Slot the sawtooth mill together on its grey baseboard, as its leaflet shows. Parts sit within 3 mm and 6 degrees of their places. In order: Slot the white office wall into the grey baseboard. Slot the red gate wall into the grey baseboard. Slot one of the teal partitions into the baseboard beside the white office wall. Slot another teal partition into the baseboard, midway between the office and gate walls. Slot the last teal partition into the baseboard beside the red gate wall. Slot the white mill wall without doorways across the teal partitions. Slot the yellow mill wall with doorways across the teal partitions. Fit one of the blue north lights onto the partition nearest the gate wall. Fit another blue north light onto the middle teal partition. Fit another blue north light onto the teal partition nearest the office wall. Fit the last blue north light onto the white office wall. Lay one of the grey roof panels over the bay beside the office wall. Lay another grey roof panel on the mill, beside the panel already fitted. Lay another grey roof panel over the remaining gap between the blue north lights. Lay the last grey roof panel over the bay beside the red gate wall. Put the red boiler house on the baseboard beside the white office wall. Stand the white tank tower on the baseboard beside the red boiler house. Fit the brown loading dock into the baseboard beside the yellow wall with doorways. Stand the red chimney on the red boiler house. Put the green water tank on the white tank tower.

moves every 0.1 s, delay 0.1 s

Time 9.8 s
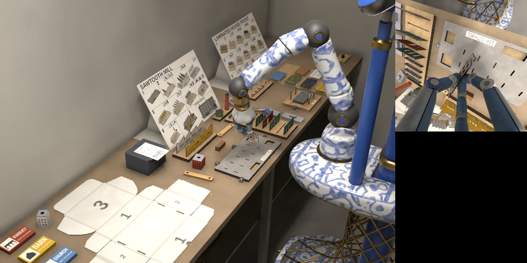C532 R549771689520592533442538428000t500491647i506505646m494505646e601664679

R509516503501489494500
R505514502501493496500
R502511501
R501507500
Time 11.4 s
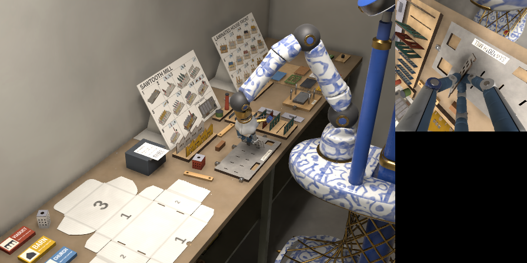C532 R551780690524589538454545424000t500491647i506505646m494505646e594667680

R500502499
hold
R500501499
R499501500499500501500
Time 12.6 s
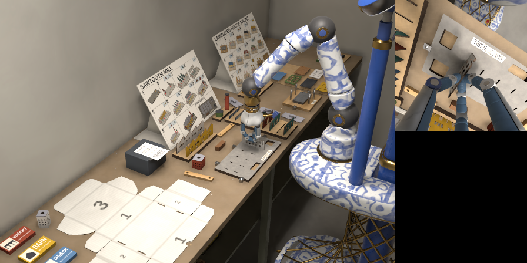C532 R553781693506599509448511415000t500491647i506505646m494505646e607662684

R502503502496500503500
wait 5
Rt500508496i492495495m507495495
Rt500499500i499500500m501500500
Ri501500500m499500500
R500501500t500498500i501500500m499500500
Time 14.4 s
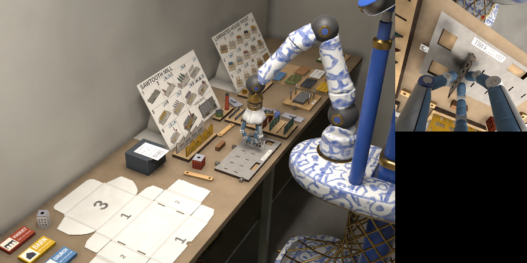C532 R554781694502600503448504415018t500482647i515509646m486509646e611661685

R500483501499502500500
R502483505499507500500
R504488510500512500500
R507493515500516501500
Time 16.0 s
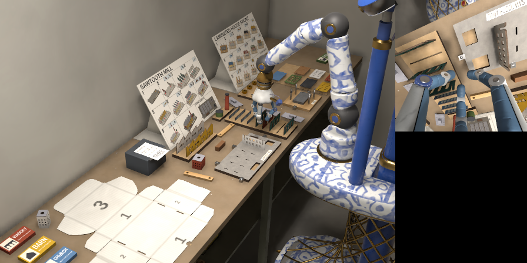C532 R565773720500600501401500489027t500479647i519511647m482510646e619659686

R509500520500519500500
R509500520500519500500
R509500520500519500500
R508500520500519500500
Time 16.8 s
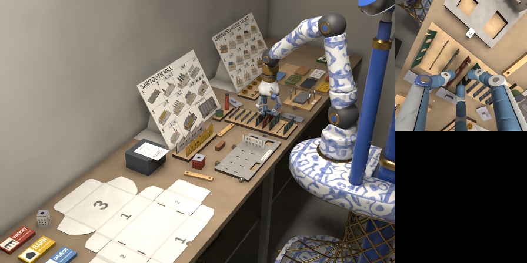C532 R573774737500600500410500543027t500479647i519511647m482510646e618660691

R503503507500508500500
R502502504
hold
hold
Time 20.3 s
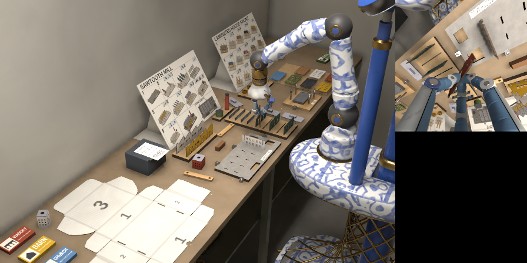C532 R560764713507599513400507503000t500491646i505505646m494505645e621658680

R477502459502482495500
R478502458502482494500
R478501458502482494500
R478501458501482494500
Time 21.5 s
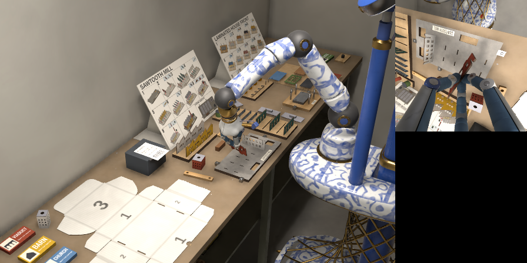C532 R532767660519593531434535434000t500491646i505505646m494505645e587671675

R485521472500486493500
R491524482500488494500
R496521492500493497500
R499515497500496499500
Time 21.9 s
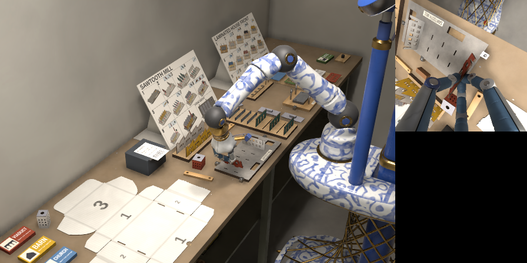C532 R526777649522591536453542423000t500491646i505505646m494505645e573684669

R500508500i487491491
hold
hold
hold
R500499500
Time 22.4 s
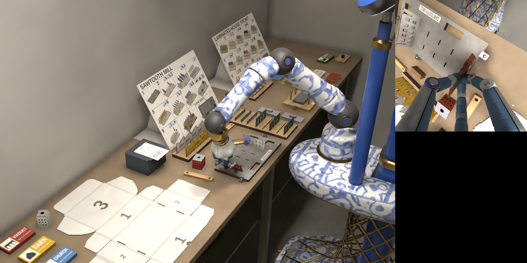C532 R526779649522591536454542422000t500491646i505505646m494505645e572684668

hold
R500499500
R500499500
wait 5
R500503501501500500500
R500505501502500499500
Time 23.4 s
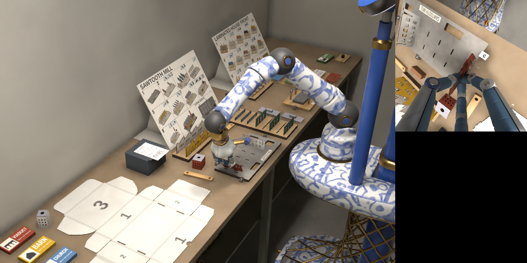C532 R526779649522591536454542422000t500491646i505505646m494505645e572684668

R499505500502500499500
R499503500
R500502500
hold
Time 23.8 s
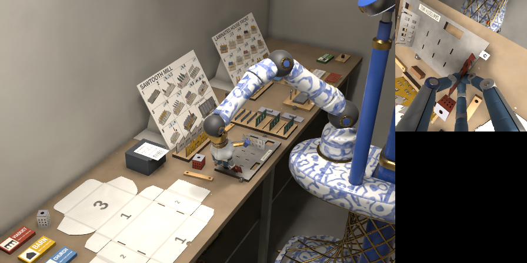C532 R526781649523590538454544423000t500491646i505505646m494505645e571686667

R500501500499500501500
R500501501497500502500
R502499503493500505500
R504498506488500508500t501514492i488491491m514491490
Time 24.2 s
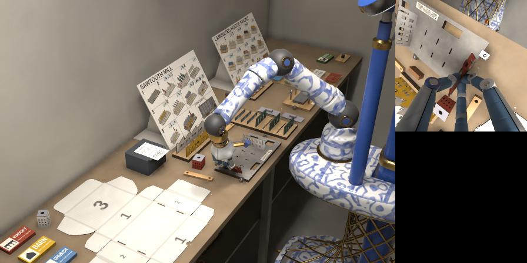C532 R526781649521591535453541422000t500491646i505505646m494505645e571685668

R506498509485500509500
R506499509484500509500
R505501509484501509500
R505502509485500509500
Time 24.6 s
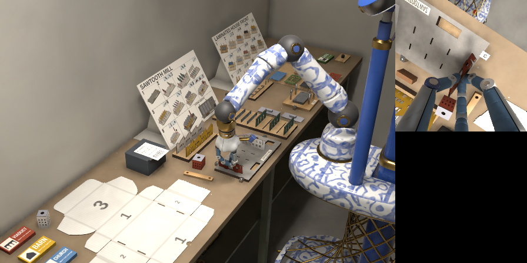C532 R528781651508599515449517415000t500491646i505505646m494505645e580676677

R503503506490500506500
R501503503
R500502501499500500500
hold
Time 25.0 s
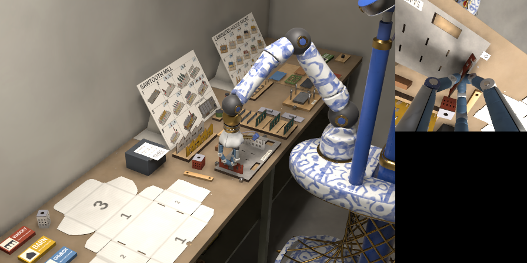C532 R529782653501600503449503414000t500491646i505505646m494505645e587672684

hold
R500502500500500500500
hold
hold
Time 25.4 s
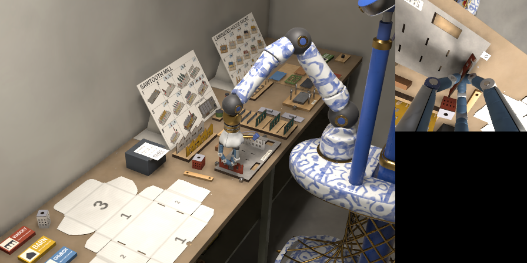C532 R529782653500600502449502414000t500491646i505505646m494505645e587672684

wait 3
R500501500t500507497i494495497m507495496
Rt500501500i499500500m501500500
Rt500499500i501500500m499500500
R500501500t500498500i501501500m499501500
Rt500498499i502500499m498500499
Rt500498499i502501499m498501499
Rt500494500i506502500m495502500
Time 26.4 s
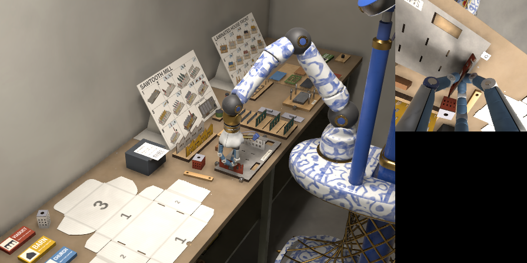C532 R529782653501600502449502414005t500489647i507507646m492507646e587672684

Ri507502500m494502501
Ri506502501
Rt500499500
R500498500t500498500i504501501m496501501
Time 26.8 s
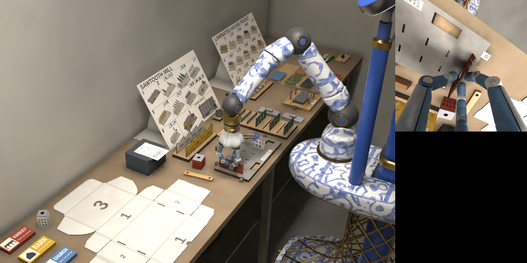C532 R529782653501600502449502414016t500483647i513508646m487508646e587672684

R500490500t500496500i505502500m495502500
R501483501500502500500i504502500
R508482509500507500500t500497500m497502500
R516486518500512500500
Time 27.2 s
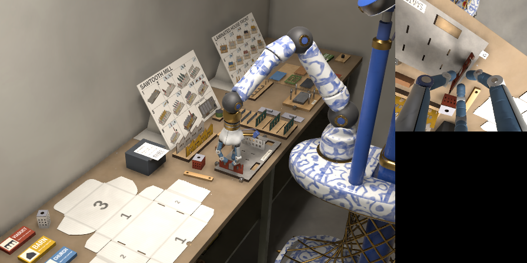C532 R529778653501600502448502415024t500480647i518510646m483510646e589670684

R523491526500516500500
R527495530500518500500
R529497532500519500500
R529498532500520500500
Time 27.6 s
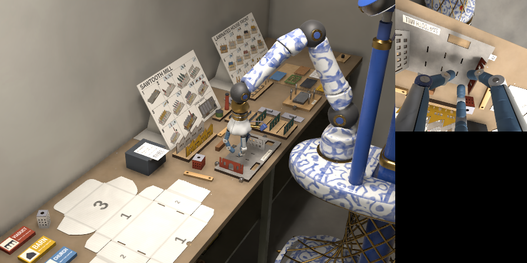C532 R538774663501600502430502428027t500479647i519511647m481511646e601664684

R528499531500519500500
R529499532500519500500
R529499531500519500500
R528499531500519500500
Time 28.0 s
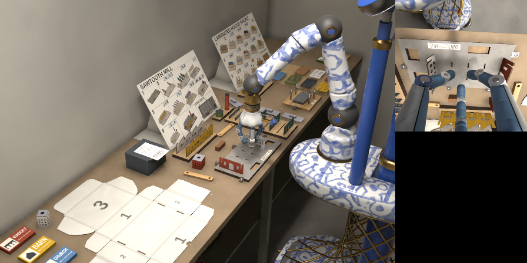C532 R552773679500600501411501454027t500478647i519511647m481511646e617659680

R528500532500519500500
R528500532500519500500
R529499531500519500500
R529499531500519500500
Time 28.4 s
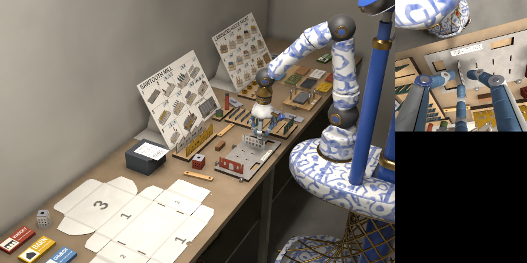C532 R562773691500600501402500478027t500478647i519511647m481511646e624657676

R529499531500519499500
R528499531500519499500
R528500532500519500500
R529500532500519500500
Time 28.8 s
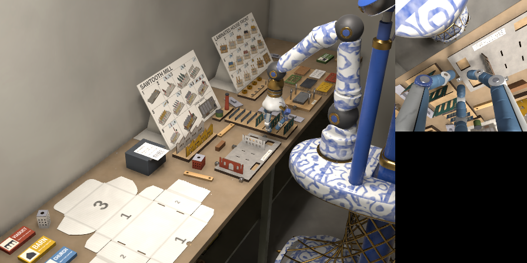C532 R575773704500600500400500506027t500478647i519511647m481511646e629656673

R528500532500519499500
R528500531501519499500
R526501529501518499500
R523501525500515500500
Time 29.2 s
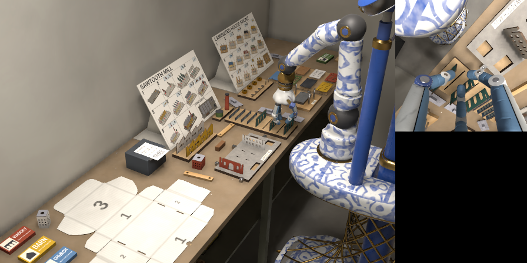C532 R587773718500600500406500534027t500478647i519511647m481511646e631656674

R517502519500511500500
R511503512501508499500
R506502506501505499500
hold
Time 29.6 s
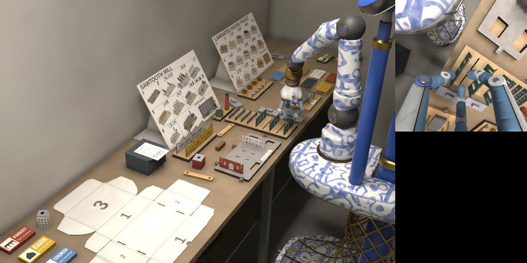C532 R595774726500600499414500550027t500478647i519511647m481511646e631657677

hold
hold
hold
hold
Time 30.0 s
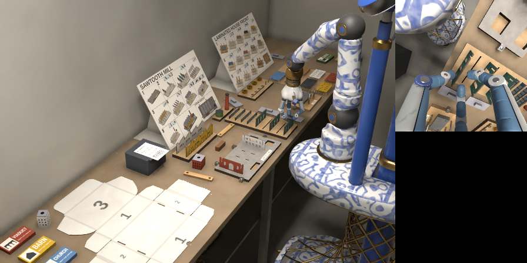C532 R595774727500600500414500552027t500478647i519511647m481511646e631657677

hold
R499506500t500505500i496498500m504498500
R499512500
R499515500t500505500i496498500m504498500
R500513500t500505500i496497500m504498500
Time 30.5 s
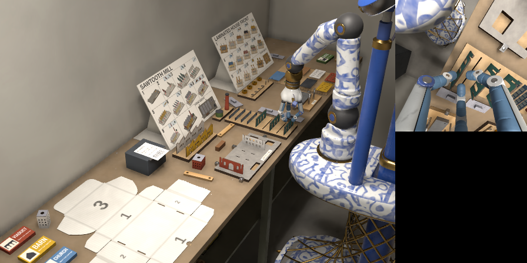C532 R595778727500600500414500552019t500483647i515509647m485509646e629657680

R500510500t500505500i496497500m504498500
R500506500t500505500i496497500m504498500
R500503500t500505500i495497500m504497500
Rt500505500i495498500m504497500
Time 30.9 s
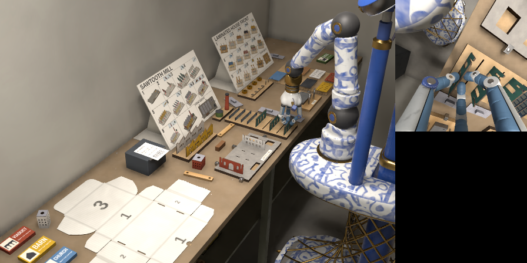C532 R595781727500600500414500552010t500488647i512506647m488507647e628657683

Rt500501500i495497500m504497500
Rt500499500i495496500m500499500
Rt500501499i496497499m501499499
Rt500508496i494496495m506496496
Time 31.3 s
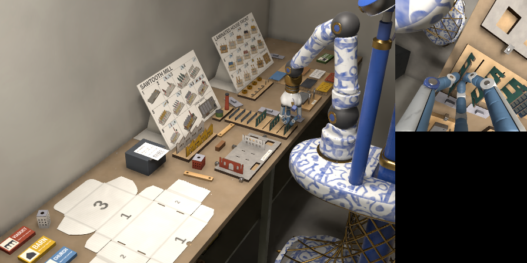C532 R595781727500600500414500552005t500488647i508505648m491506647e628657683

Rt500513494i488492491m513492492
Rt500516492i485490488m516490489
R500499500t500514493
R500493500m514491491
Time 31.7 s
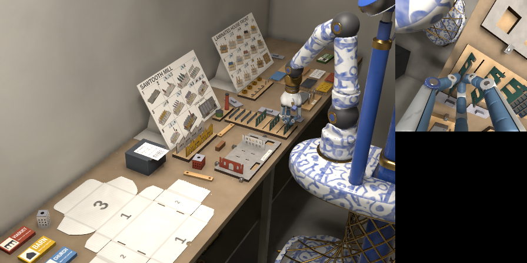C532 R595781727500600500414500552000t500491646i505505646m493505645e628657683

R499487500500499500500m513491491
R497484497501495499500
R493483494502490498500
R487484488503486498500
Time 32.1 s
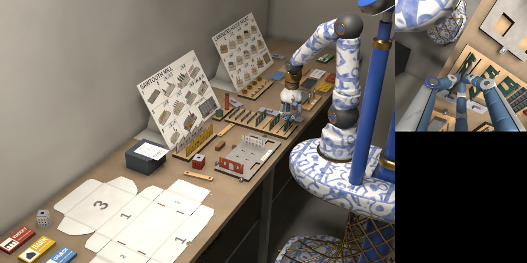C532 R594775726501600502411500545000t500491646i505505646m494505645e630657677

R482485482504483497500
R479488479504482496500i487489490
R478490479503481496500
R477493479502481496500
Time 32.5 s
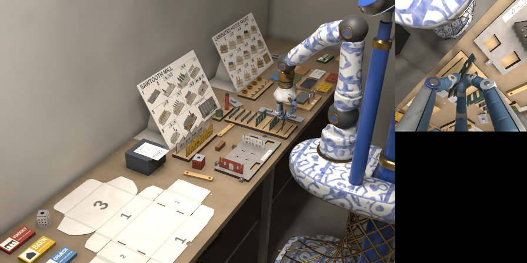C532 R586770718505600508403503524000t500491646i505505646m494505645e632656672

R476494478502482496500
R476495478503482496500
R477495478503482495500
R477496478502482495500
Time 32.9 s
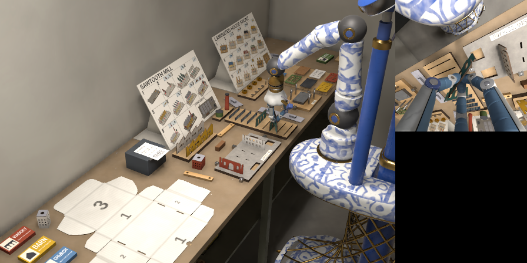C532 R575767708509598515401510494000t500491646i505505646m494505645e630656672

R476496478502482495500
R476496478502482494500t500514492i488489491m513490491
R476496477501482494500
R476497478501482494500
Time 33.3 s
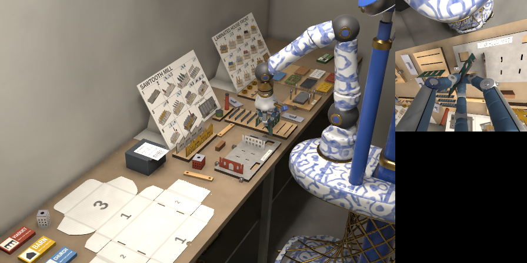C532 R566765700512597520406518471000t500491646i505505646m494505645e625657675

R477498478501482494500e477505517
R476500478501482493500e473507519
R476502478501483493500
R477505478501483493500
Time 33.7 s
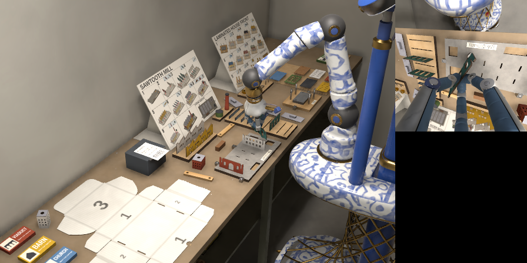C532 R556765690516595525419528448000t500491646i505505646m494505645e615659681

R477509479501483493500
R480516482501483492500
R484521485501483492500
R490522490500485493500
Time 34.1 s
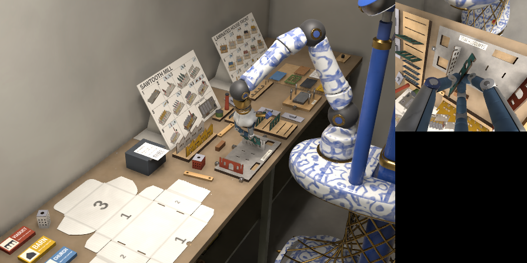C532 R547770682520593532439537430000t500491646i505505646m494505645e600665686

R495520495500488495500
R498517498500493497500
R500512499500497499500
R500507500t501515492i489489492
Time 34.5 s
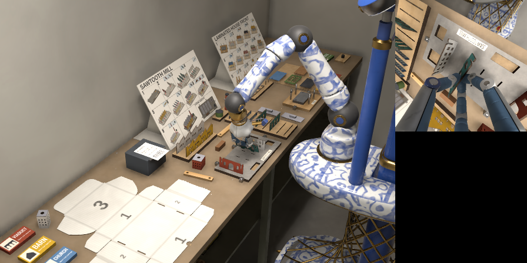C532 R545779680522591535453541422000t500491646i505505646m494505645e589672688

hold
hold
Rt500513493i486490490m514491491
hold
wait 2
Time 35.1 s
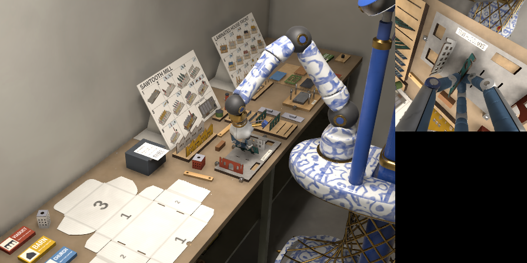C532 R545779680521591535453541422000t500491646i505505646m494505645e588672688

hold
R500501500501500499500
R501502499502500498500
R500502499502500498500
R500502500
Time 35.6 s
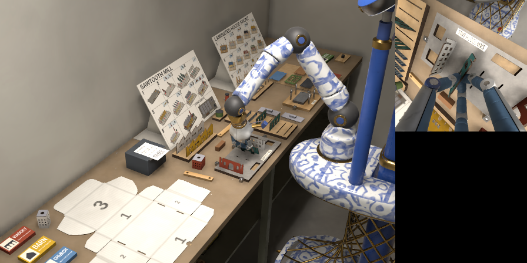C532 R545780679523590537454544423000t500491646i505505646m494505645e587673688

hold
R500501499
R500501499499500501500
R500501500497500502500
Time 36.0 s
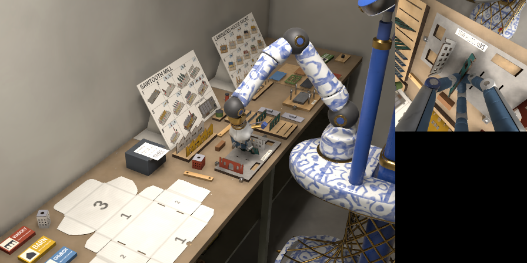C532 R545781679523590537454544423000t500491646i505505646m494505645e586673687

R502499504493500505500
R504498507488500507500
R506499508485501509500
R505500508484500509500
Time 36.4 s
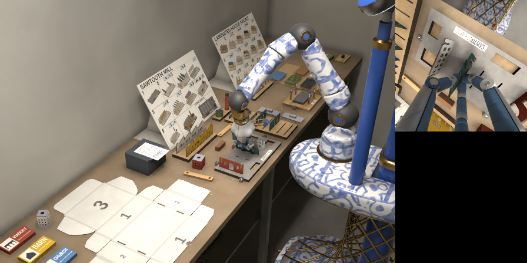C532 R546781681516596525451530418000t500491646i505505646m494505645e592670690

R505501509484500509500
R505502509485500509500
R504503506490500506500
R502503503496500503500
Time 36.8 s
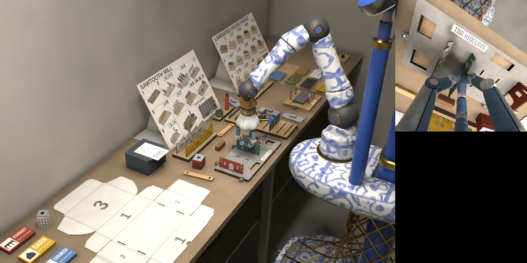C532 R548781684502600503448503414000t500491646i505505646m494505645e606665696

hold
hold
hold
hold
hold
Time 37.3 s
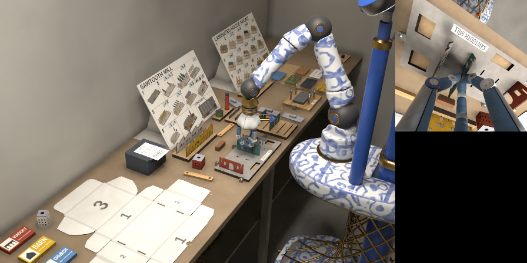C532 R548781684501600502448502415001t500491647i506505646m494505646e607664696

hold
Rt500507497i493495496m507495496
Rt500499500i499500500m501500500
R499500500i501500500m499500500
Rt500498500i501501500m499501500
R500501500t500499499i502501499m498501499
Rt500498499i502501499m498501499
Rt500494500i506503500m495502500
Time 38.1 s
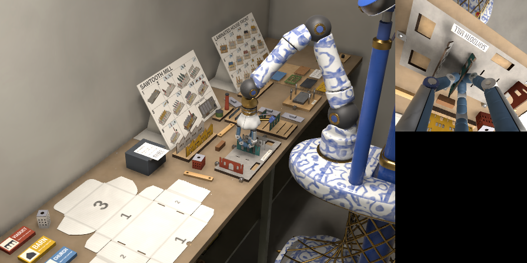C532 R548782684501600502448502415005t500488647i508507646m492507645e607665696

Ri507502500m494502501
Rt500496500
Rt500499500
R500498500t500498500i503501501m496501501
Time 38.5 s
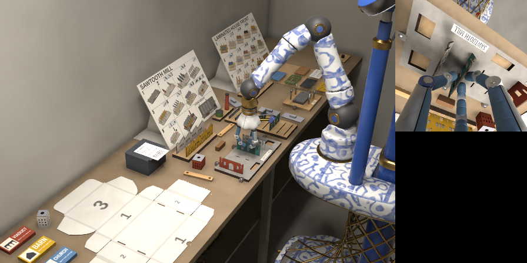C532 R548782684501600502448502415017t500483647i514508646m487508646e607665696

R500491500t500496500i504502500m495502500
R501483501500502500500t500496500
R504483505500507500500i503502500e514494495
R507487511500512500500
